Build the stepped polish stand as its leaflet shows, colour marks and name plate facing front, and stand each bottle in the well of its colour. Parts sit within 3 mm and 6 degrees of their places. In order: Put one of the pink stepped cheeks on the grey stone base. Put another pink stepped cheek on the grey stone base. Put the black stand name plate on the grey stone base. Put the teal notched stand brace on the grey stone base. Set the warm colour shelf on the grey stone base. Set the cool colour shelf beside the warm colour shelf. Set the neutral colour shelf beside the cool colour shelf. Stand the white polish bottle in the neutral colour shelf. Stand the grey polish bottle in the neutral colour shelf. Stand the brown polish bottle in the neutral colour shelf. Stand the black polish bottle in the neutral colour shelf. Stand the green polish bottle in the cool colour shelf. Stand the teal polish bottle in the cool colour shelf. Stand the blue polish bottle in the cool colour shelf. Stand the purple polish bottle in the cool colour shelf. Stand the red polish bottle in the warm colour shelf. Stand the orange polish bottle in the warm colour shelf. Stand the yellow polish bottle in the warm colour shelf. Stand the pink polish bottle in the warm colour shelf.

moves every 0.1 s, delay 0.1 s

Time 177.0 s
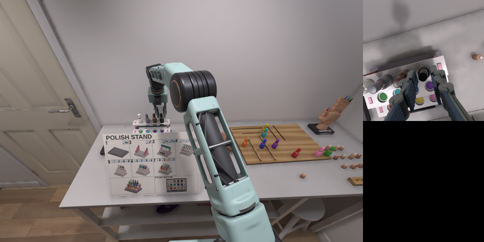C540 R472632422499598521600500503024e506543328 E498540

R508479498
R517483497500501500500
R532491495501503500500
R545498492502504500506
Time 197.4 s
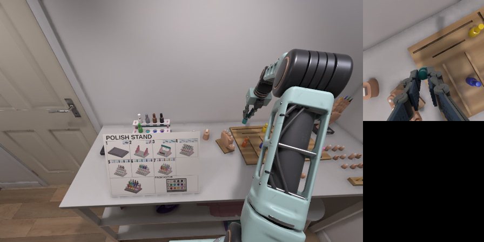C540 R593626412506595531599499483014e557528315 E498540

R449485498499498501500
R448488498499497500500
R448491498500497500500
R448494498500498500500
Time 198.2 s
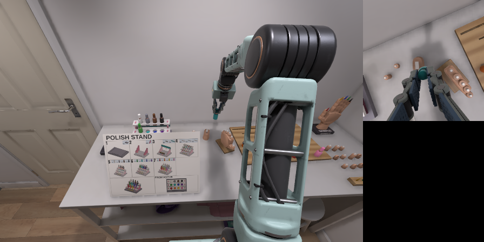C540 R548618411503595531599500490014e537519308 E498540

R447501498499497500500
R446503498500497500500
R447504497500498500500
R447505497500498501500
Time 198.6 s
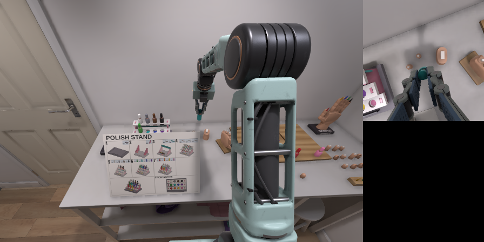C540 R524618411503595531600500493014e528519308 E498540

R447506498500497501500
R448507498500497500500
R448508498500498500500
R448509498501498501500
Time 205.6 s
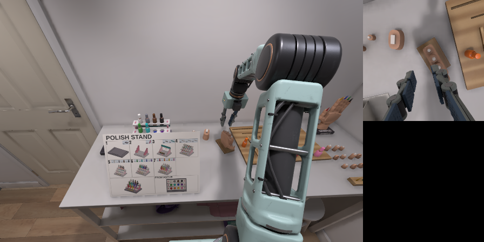C540 R566629398499599511600500503030e546523312 E498540

R555508496497500499500
R555511496497500500500
R554515496497500500500
R553518496498500499500
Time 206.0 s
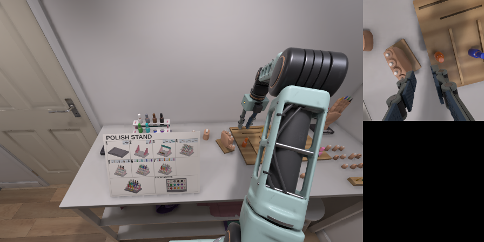C540 R590633395499600505600501503030e556529316 E498540

R552520496498500499500
R550522496498501500500
R547524497498501500500
R544525497498500499500
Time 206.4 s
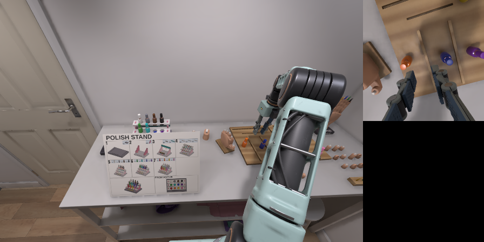C540 R612642393499600501600501503030e568540321 E498540

R532521497
R518515498
R507507500
R502503500
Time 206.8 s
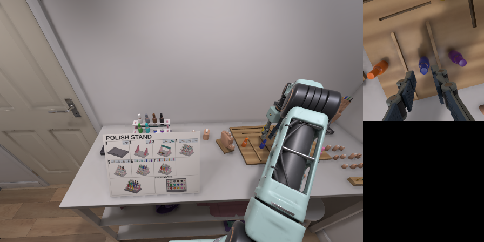C540 R624650392500600500600500503030e576551324 E498540

hold
hold
hold
hold
hold
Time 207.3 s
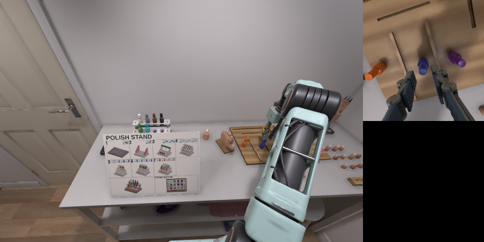C540 R624650392500600500600500503031e576551324 E498540

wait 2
R499509500
R499518500
R500521500
R500516501500500500479
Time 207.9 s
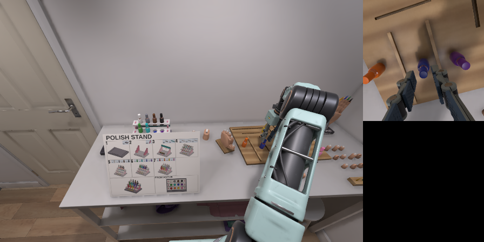C540 R624655392500600500600500503030e577553324 E498540

R500510500
R500504500
hold
hold
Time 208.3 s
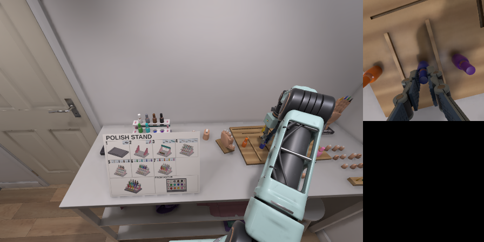C540 R624659392500600500600500503015e577555325 E498540

R497490500
R493479501500500500494
R483468502
R472462502
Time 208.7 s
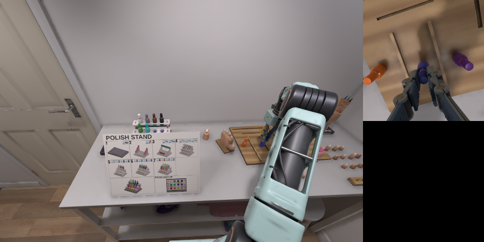C540 R621653392500600500600500503015e576552324 E498540

R465459504
R462459504
R461461504
R459462504
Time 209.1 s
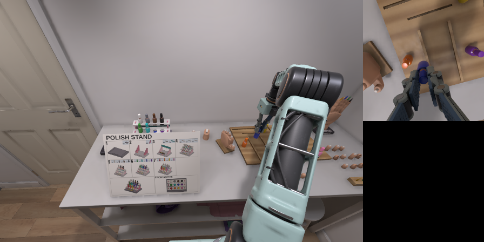C540 R606636394501600500600499503014e567540321 E498540

R457465504
R455468504
R453474504
R450478505
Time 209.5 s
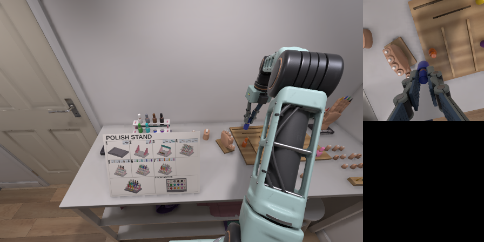C540 R587621396500600501600500503014e556530317 E498540

R447484506
R447488506
R445493505
R446496505
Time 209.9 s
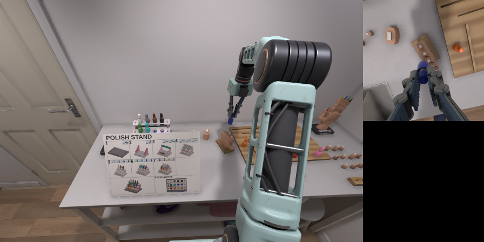C540 R564614399500600500600500503014e546525315 E498540

R446500506
R446502506
R445504505
R446505505
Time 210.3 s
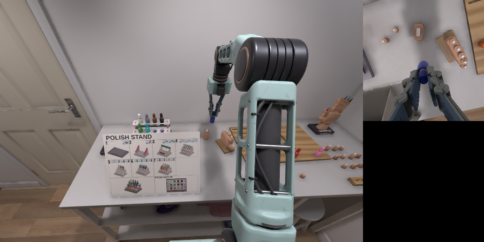C540 R541614402500600500600500503014e537524316 E498540

R445507506
R445508506
R446510505
R446511505
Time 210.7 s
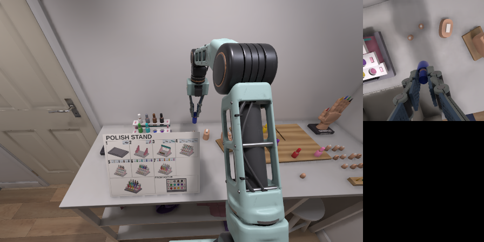C540 R517618404500600500600500503014e528527319 E498540

R447512506
R448513506
R448515505
R447516505
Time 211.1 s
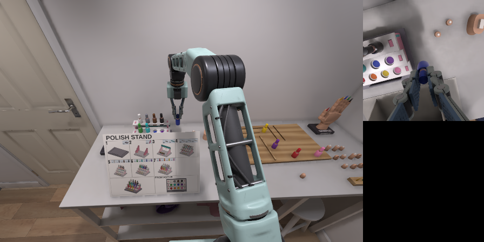C540 R494623407500600500600500503014e517533324 E498540

R447517506
R449518506500500500500
R455518505
R461517504500500501500
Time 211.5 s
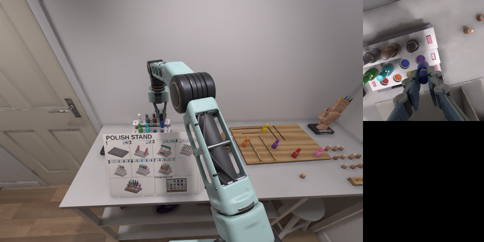C540 R471631410501600500600499503014e506545329 E498540

R475515503
R488513501
R496507501
hold
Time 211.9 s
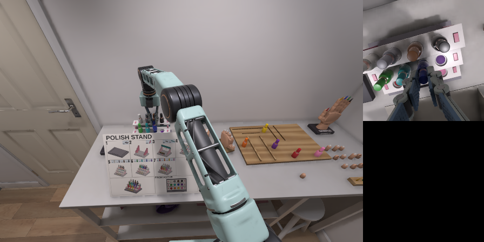C540 R461637411500600500600500503014e499555332 E498540

hold
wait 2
R500500500
R500502499
R499503498
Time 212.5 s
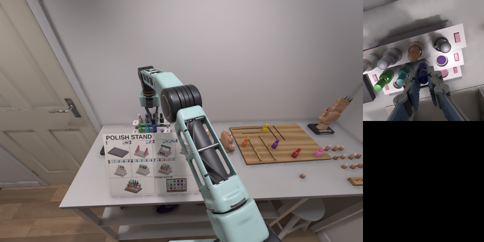C540 R461637411500600500600500503014e499555332 E498540

R499504499
R500504500
R501505500
R501505500
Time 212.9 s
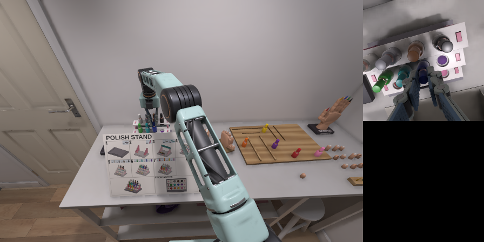C540 R461639411500600500600500503014e499555332 E498540

R500504500
R500503500
R500503500
R500503500
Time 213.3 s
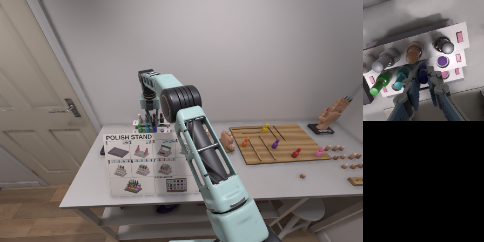C540 R461641411500600500600500503014e499555332 E498540

hold
hold
hold
R500500500500500500510
hold
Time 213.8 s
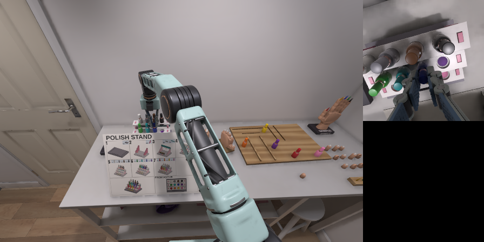C540 R461641411500600500600500503014e499555333 E498540

hold
hold
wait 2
R500489500
R500478500
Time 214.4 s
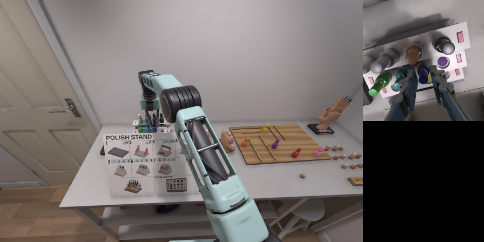C540 R461641411500600500600500503025e499555333 E498540

R504471499
R511472498500500500506
R526479498
R541488496
